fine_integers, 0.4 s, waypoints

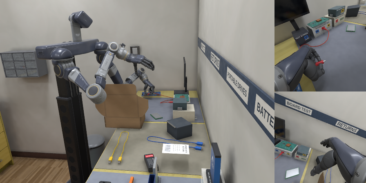R 506 36 372, 24 38 -89, 94 13 31, 96, tips 15 -12 123, 21 106 124, 4 106 125, -13 107 122, -28 104 102. L 340 476 44, 0 -40 -92, -100 2 -1, 2, tips 18 -34 106, 19 -56 108, 6 -45 63, -10 -41 57, -21 -41 51. Base. Camera 1058 -1208 656, -42 86 -30, 90 42 -6
50628,3557,37172,-19097,-23254,-7070,9600,1494,-1202,12307,2111,10564,12424,394,10632,12533,-1255,10667,12163,-2815,10435,10223,34005,47637,4418,19710,-20169,4193,155,1767,-3401,10628,1852,-5589,10825,634,-4523,6256,-1016,-4119,5650,-2149,-4112,5116,0,0,0

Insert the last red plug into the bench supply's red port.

50633,3449,37170,-19098,-23238,-7083,9600,1492,-1201,12307,2112,10562,12425,393,10631,12533,-1256,10666,12164,-2816,10434,10224,37055,43321,10350,22527,-17408,4758,0,1952,-4936,9757,2216,-3978,9743,635,-4540,6210,-1015,-4314,5571,-2126,-4160,5057,10,0,5
